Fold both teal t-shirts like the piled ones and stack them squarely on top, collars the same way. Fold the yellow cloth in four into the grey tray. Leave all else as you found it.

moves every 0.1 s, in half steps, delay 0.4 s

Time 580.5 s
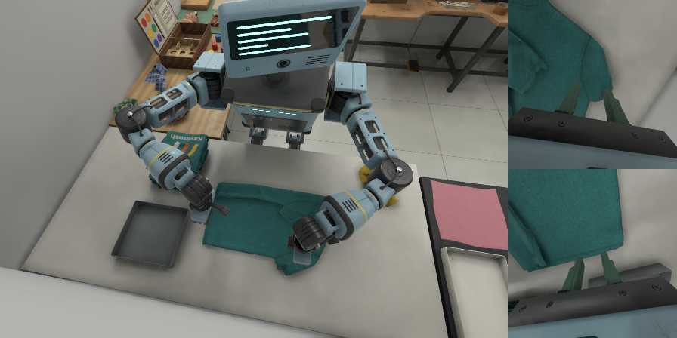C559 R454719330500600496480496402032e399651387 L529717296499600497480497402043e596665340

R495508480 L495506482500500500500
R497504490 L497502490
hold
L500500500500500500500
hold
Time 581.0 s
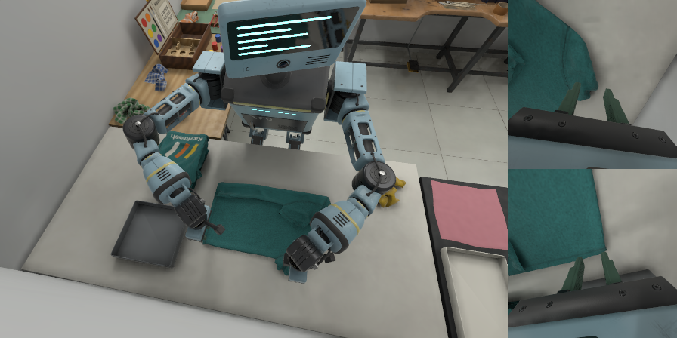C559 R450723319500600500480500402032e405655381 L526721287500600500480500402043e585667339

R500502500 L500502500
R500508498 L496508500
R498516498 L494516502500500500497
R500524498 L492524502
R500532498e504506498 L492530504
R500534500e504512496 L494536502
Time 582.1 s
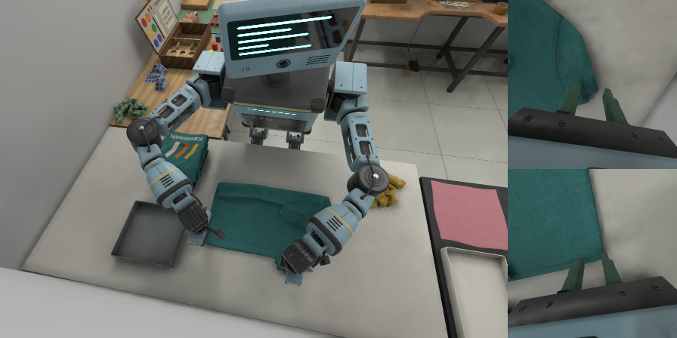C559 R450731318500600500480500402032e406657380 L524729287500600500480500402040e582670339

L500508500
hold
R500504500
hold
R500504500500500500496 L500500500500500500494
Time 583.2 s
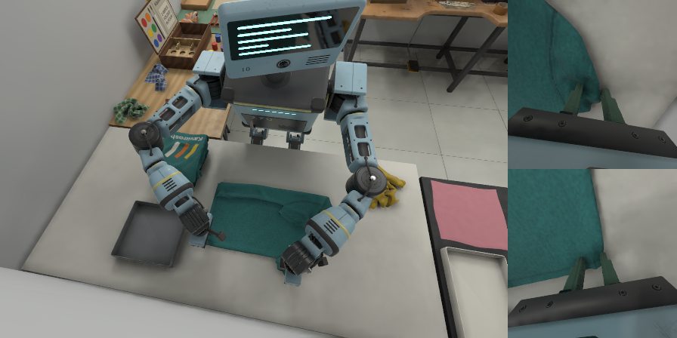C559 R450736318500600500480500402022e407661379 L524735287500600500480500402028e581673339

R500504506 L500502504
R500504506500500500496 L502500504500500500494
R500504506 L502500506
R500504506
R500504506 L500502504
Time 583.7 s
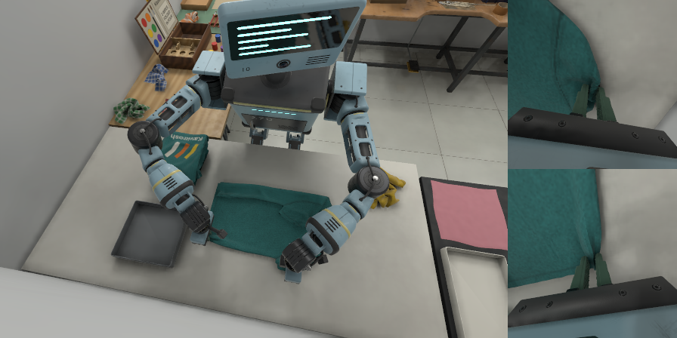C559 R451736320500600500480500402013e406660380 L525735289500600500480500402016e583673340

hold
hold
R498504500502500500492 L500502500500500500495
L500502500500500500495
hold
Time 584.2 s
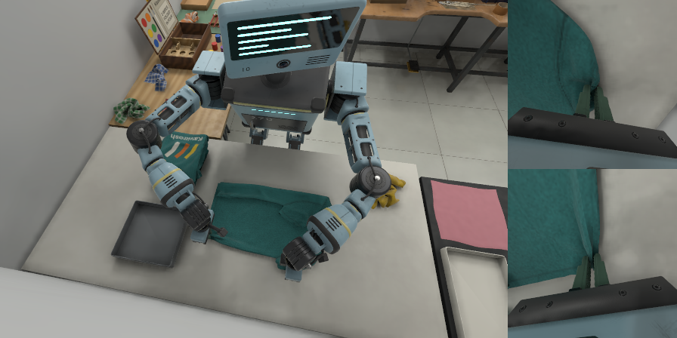C559 R451736321500600500480500402008e405660381 L525734290500600500480500402010e584673340

hold
hold
hold
L500502498500500500490
hold
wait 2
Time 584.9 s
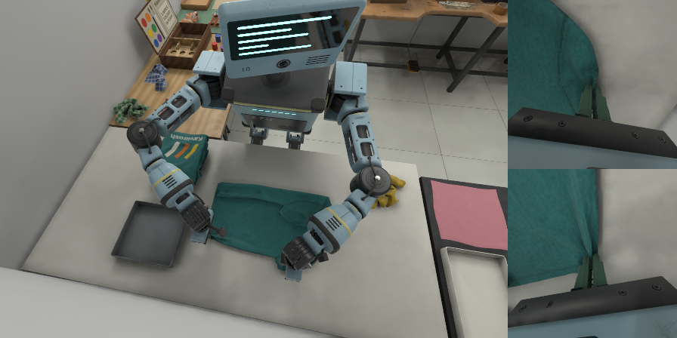C559 R451736321500600500480500402004e405660381 L525734290500600500480500402005e585673340

R500498502 L500488502
R500492502 L500470506
R500482504 L503452510
R500476508 L505444516
R503476510 L507444524e526466501
R503480510498500500500 L508450528e528470502
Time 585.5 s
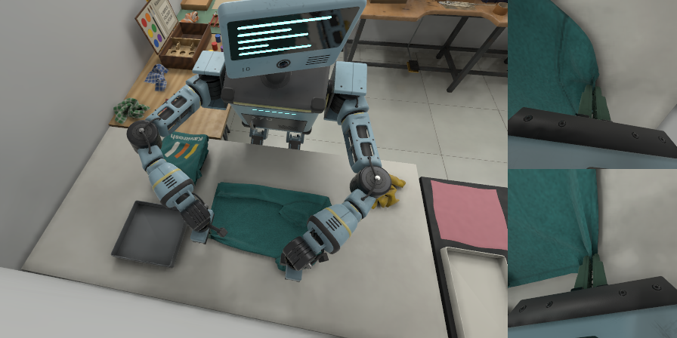C559 R451736322500600500480500402004e405660381 L525734290500600500480500402004e585673340

R503480512496500500500 L510454533498500500500
R505482516492500500500 L510456541494500500500
R505484518490500503500 L511462549490500503500
R503486520488500503500 L511470555488500503500
R503490522488500503500 L513482555490500503500
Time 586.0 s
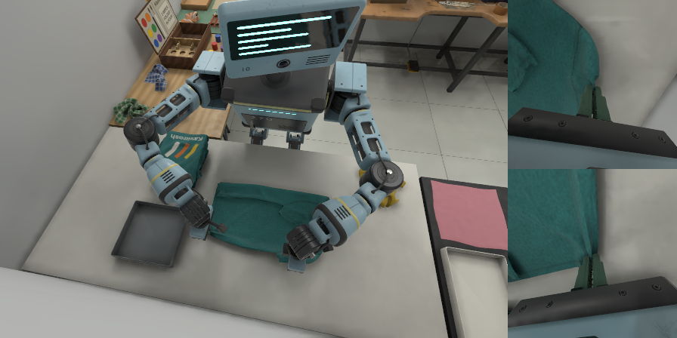C559 R451730324500600500480500402004e403657382 L527720295500600499480499402004e591666340

R503496522490500503500 L513490555492500502500
R505498522490500503500 L513496557492500500500
R505498522490500503500 L513498559490500501500
R503498522490500503500 L513500559490500503500e535496514
R503500522490500501500 L513504559492500502500e529496512
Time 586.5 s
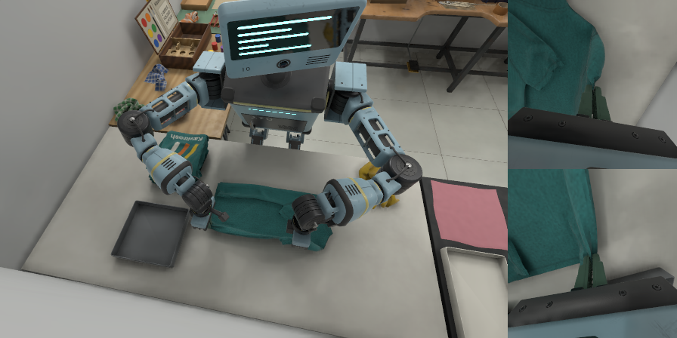C559 R452726329498599490480490402004e398654387 L530711308498599490480489403004e603663342

R505506522490500501500 L513514557492500502500
R505510522490500503500 L513526555490500501500
R503512518488500503500e492498508 L513534549490502501500
R503514516488500503500 L510538541490502503500
R503514514488500503500 L508544534490500503500
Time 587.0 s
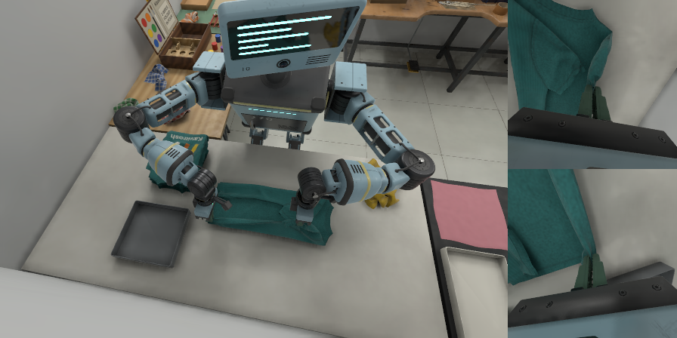C559 R453726335496598481481480404004e395653390 L534710324496598480481480404004e613663346

R503516510490500503500 L508548528488500503500
R500518506490500503500 L507550522490500501500
R500516506490500503500 L505546514492500500500
R500512504492500500500 L502536508494500500500e502516504
R500508502496500500500 L502526504494500502500e500506504
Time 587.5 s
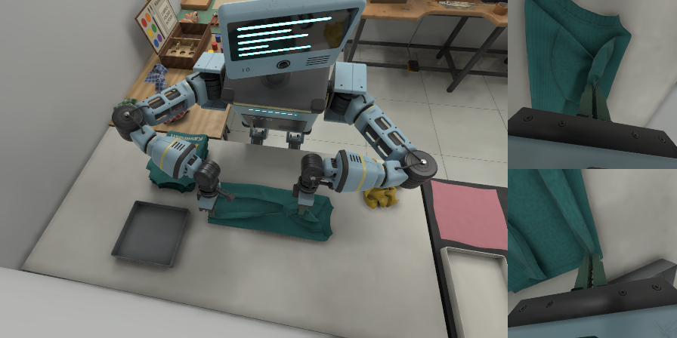C559 R454729339494595471481470406004e393654392 L537719336494595471481470407004e618668348

L500514502e502506504
hold
hold
R500502500
hold
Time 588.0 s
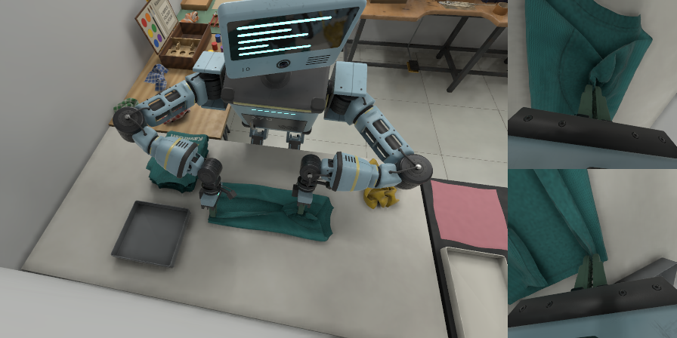C559 R454732341493593464482463409004e392657393 L538730339493593463481463409004e619674350

R500500496504500500500 L500502498506500498500
R500500496510500497513 L500502496510500497513
R500498500510502497500 L502500500512500497500
R500496506510502497514 L504498506512500497511
R503498512512500497500 L507498512516500497500
R503500516518500497500 L509500516518500497500
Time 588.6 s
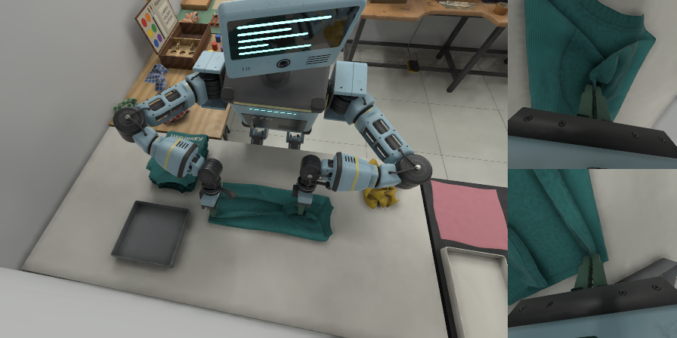C559 R455733341493593465482464408004e392657393 L538731339493593465481464409004e619674350

R503502520526500495500 L511502519524500497500
R505502522530500494500 L513504525528500494500
R505504524528500494500 L512506529526500495500
R507504524522500495500 L510504531520500495500
R507502526518500495500 L510502533518500497500
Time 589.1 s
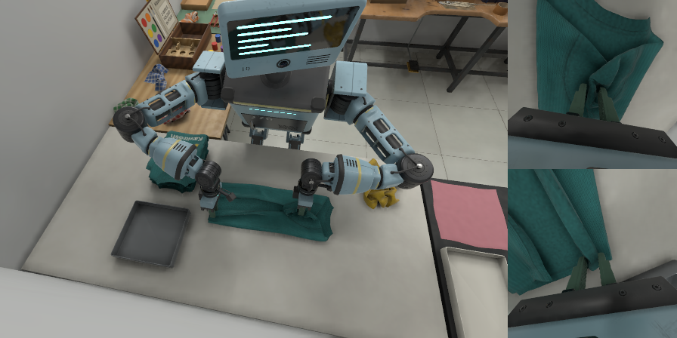C559 R455732343495597477481476405022e393656392 L539731341496597478480477405022e619673350

R509500526516500497500 L508500536516500497500
R509500526512500497500 L508500536512500497500
R509502524510500499500e504494496 L508500534510500497500
R507500520506500500500 L506500528e504494500
R507496516504500500504 L505496520504500500503e504494502
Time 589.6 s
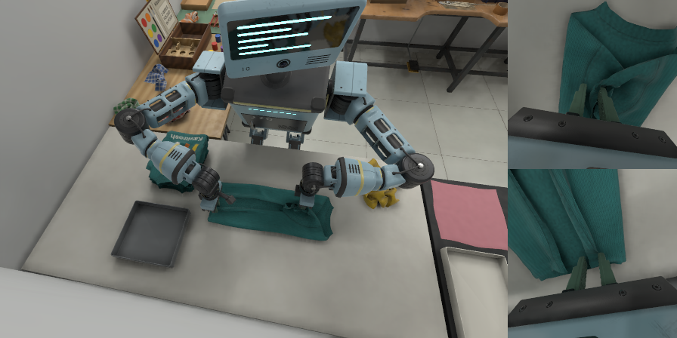C559 R456733349500600499480499402022e394656391 L543732349500600499479499402022e620674351

R505488514 L503488516e504494502
R505480514500500500507 L503482516500500500503
R503472510 L503476512
R502472508 L502474508
R502478504 L500480504
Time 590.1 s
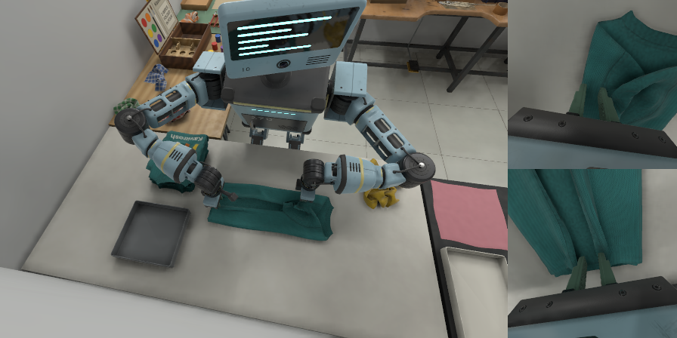C559 R459733355501600507480507402022e395655390 L544731357502600506480507402025e621673351

R502484502 L500484500502500500503
R504480502 L500482492500500500500
R506474504498500500505 L499476480496500500500
R510464505494500500500 L498466470494500500500
R512456505494500500507 L498458462494500500504
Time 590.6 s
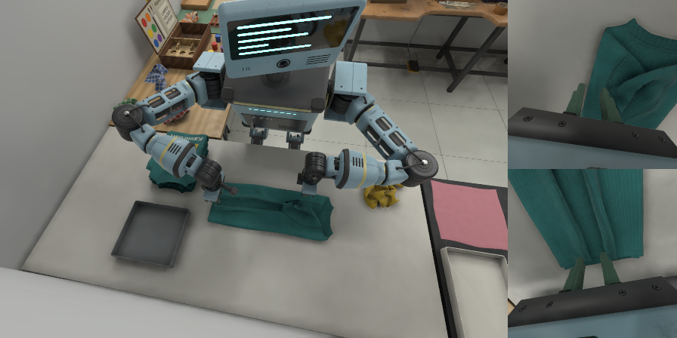C559 R460726357501600507480507402029e394653392 L545726360501600506480506402028e622671351

R512454505494500500500 L498458462494500502500
R512460505494500500500 L498462466494500502500
R508470504496500502500 L499472474496500500500
R506480502 L499480482
R504490502500500500500 L499490490498500500500
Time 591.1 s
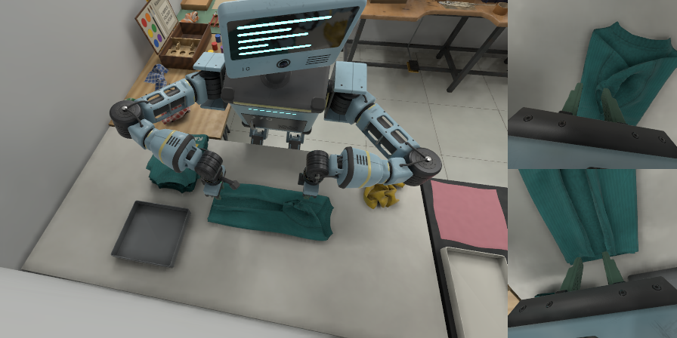C559 R461718358501600504480504402036e394649392 L545718354501600503480504402035e622667350

hold
R500500500
hold
L498502498500500500495
L491504486500504500500
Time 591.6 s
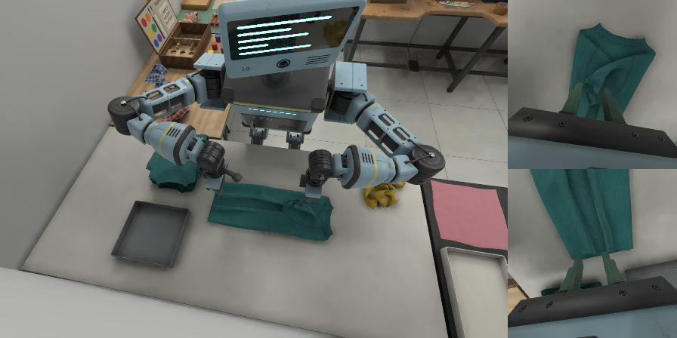C559 R464711359500600501480501402036e394645392 L544711348500600500480500402035e622663350

L482510473500510500485
L474518459500516500500e473502486
L469526454500522500494
L471532456500524500500
L476538465498524500500
L485542477498524500500
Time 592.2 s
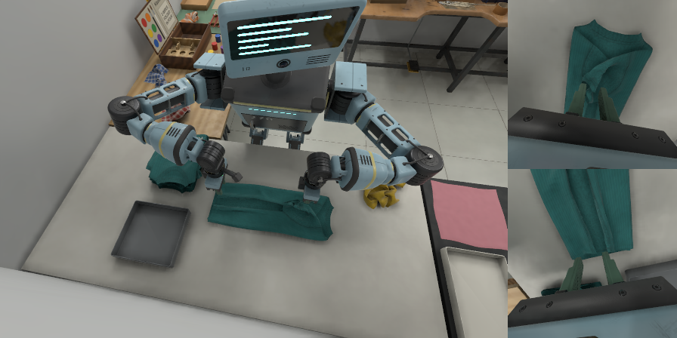C559 R464711359500600501480501402036e394645393 L542712345500600500476500403020e620664349

L491544486498526500500
L496546492500524502500
L498546496500520500500
L498538498498516500500
L500526502498510500500
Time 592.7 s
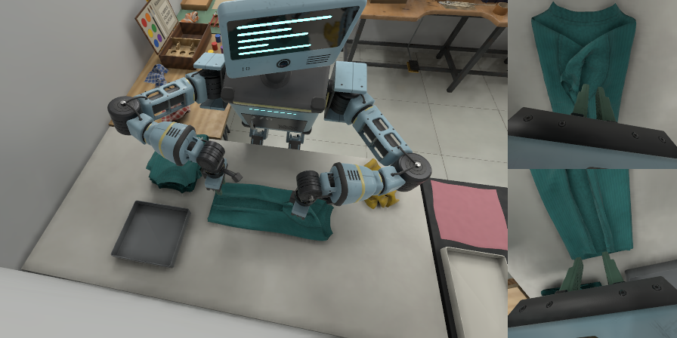C559 R464711359500600501480501402036e394645392 L536721335501600500456500410014e612668346

L504512506500504500500
L511504511
L517500519
L521500525
L524500529e527492511
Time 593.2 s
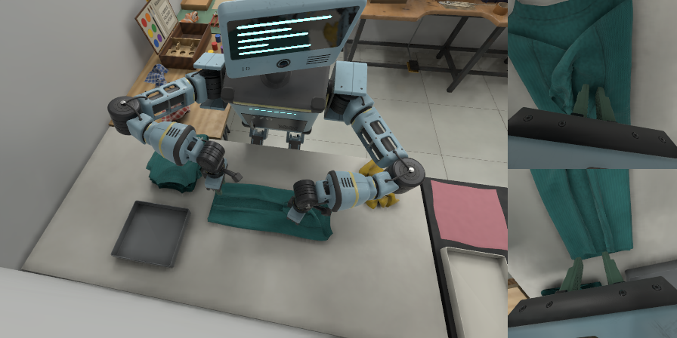C559 R464711359500600501480501402036e394645392 L535732334500600500441500419014e611673346

Re502494500 L524500529
L524500529
L524500529
L526500531
L526500533
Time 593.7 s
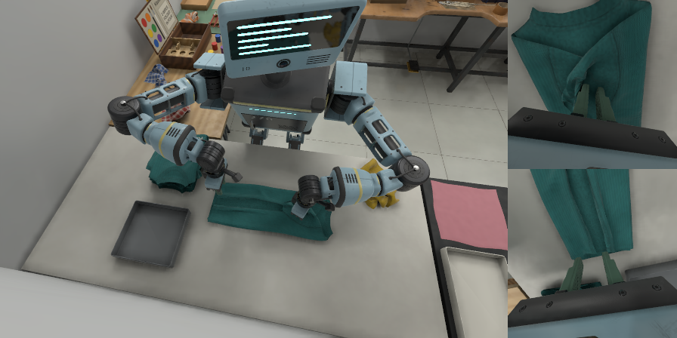C559 R464711359500600501480501402036e394645393 L539732339500600500441500420014e616673348

L526500533
L526502531
L522502527
L515500523
L511492517
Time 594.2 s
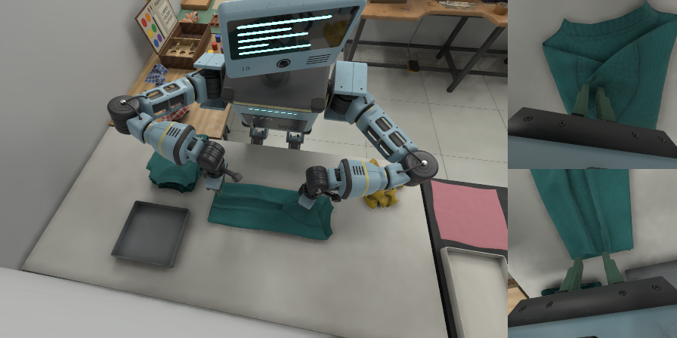C559 R464711359500600501480501402036e395644393 L546732347500600499441500419014e623672352

L507482512
L504474508
L502470504
L502474502
L500480500500502500503
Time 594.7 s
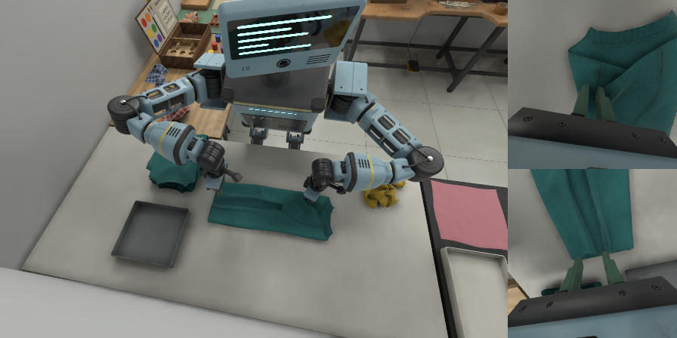C559 R464711359500600501480501402036e395644393 L551732354500600499441500419014e629672356

L492482494502504500500
L483480489502506500503
L473472480500508500500
L464466472498512500505
L462464472500512500500
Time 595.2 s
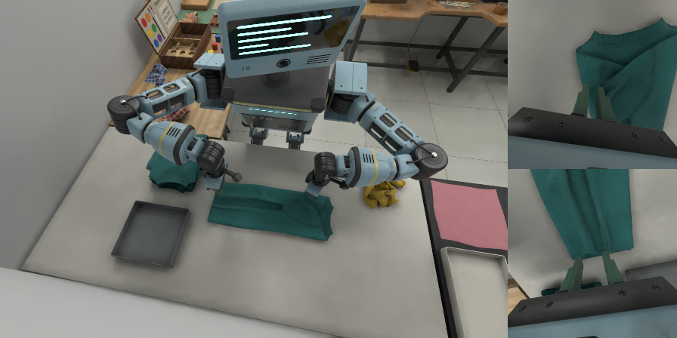C559 R464711359500600501480501402036e395644393 L552725355500600499440500420017e630669356

L462462472500512500503
L466466474500512500500e465476478
L471472478500510500500
L479478483500508500500
L485484487
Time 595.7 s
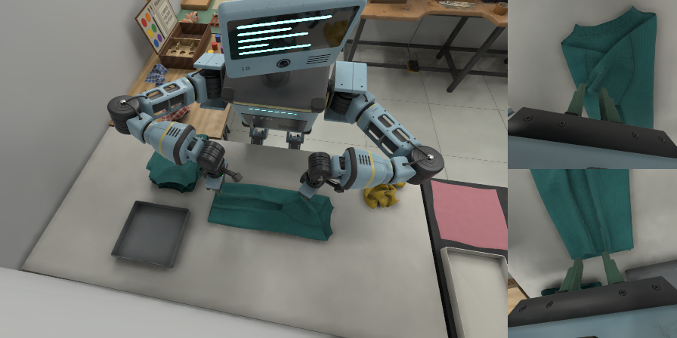C559 R464711359500600501480501402036e395644393 L545717350500600500434500425025e622666351

L494492494500502502500
L498498498500502502503
L500500500
hold
hold
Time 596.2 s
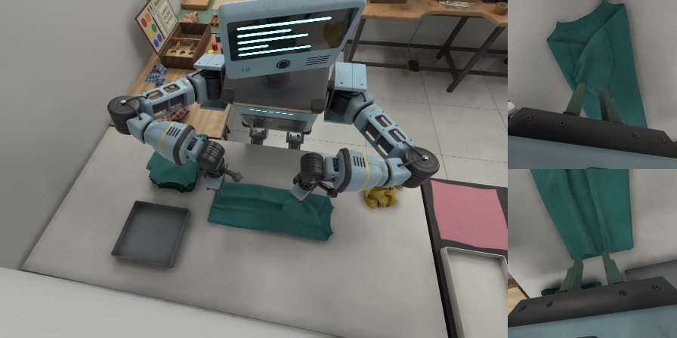C559 R464711359500600501480501402036e394644393 L538710344501600500428501431028e615661346

hold
B500498500
B500491499
B500484499
B500481498
B500484499
B500491499
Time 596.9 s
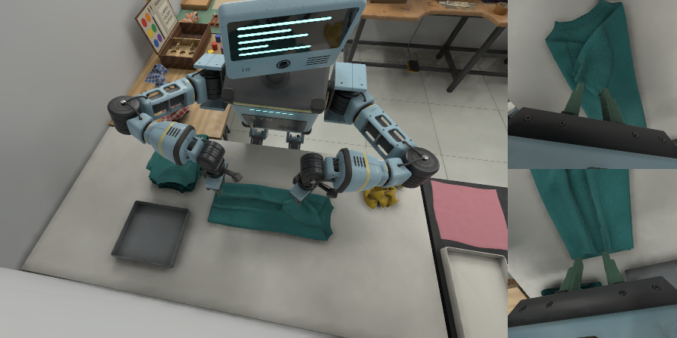C559 R464711359500600501480501402036e394644393 L537710344500600500427500432031e615661346

hold
hold
hold
hold
hold
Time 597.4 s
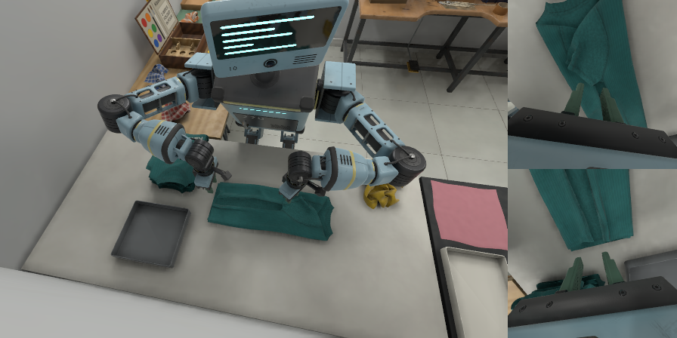C559 R455711361500600501479501402036e386644395 L528709346500600500427500432031e606661348

R502500504500508500500 L498500494500502500500
R504500508500516500500 L495500488500504500500
R507500512500526500500 L489500483500508500500
R507502514500532500500 L485500477500512500500
R507502516500534500500 L481500477500512500500
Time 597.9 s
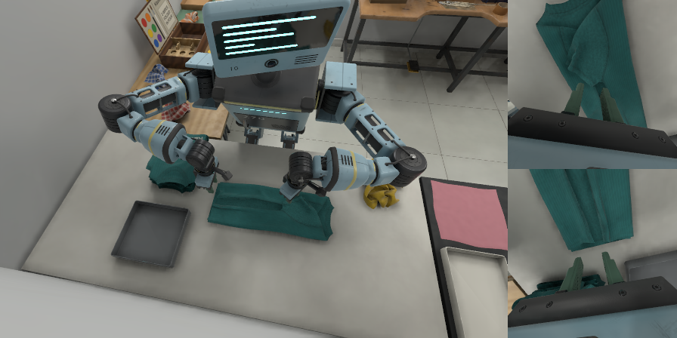C559 R455711361500600501479501402036e387644395 L529709346500600500427500432031e607661348

R507502516500534500500 L477500479500512500500
R505502516500534500500 L473500480498512500500
R505502516500534500500 L471500480498514500500
R505502514500534500500e500490502 L467500482500514500500
R505504514500532500500 L465498484500514500503
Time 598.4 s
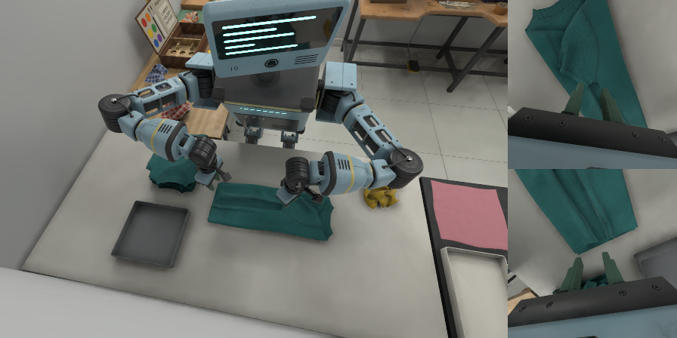C559 R457711364500600501456501410036e387644395 L526710341500600501422500438031e603662346

R505504512500530500500 L463498486498514500500
R505504512500530500500 L459500488498516500500
R505506512500530500500 L457502488500516500500
R503506512500530500500 L455500491500516500500e461494492
R503506510500530500500 L456500493500516502500e456492493
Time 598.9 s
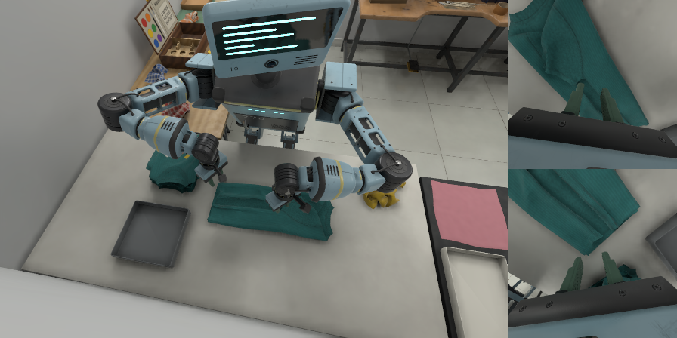C559 R458712368500600501430500428036e387643395 L517709336500600501414501449035e594662343

R502506508498528500500 L454500493498516500500
R502506508498528500500 L454502495498516500500
R502504508500528498500 L452498495500518500500
R502506508500526498500 L450500497500518500500
R500508506500526500500 L448500499500518502500
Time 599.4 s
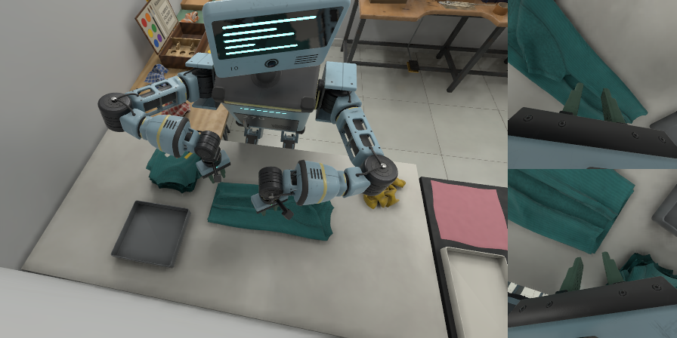C559 R459713371500600500413500451036e387643394 L506709333500600500407500462034e583661341

R500508504500526500500e500494500 L450500499500518502500
R500506504500526500500 L450500499498518500500
R500508504500524500500 L444506503498518500500
R500512504500524500497 L438512506500520500500
R498514504500524500500 L432520506500520500500
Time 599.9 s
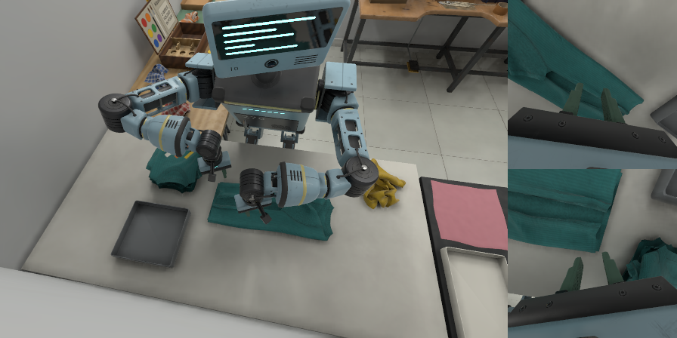C559 R460715373500600500403500475036e387644394 L492709333500600500402500478034e569661340

R498514502500522500500 L428526506498520500500e431504516
R496516502500522500500 L420532509498522502500e423508520
R496518502500520500500 L418536509498522502497e419514527
R496518504500518498500 L422536510500522500500e422516532
R496516502500516498500 L432530508498518500500
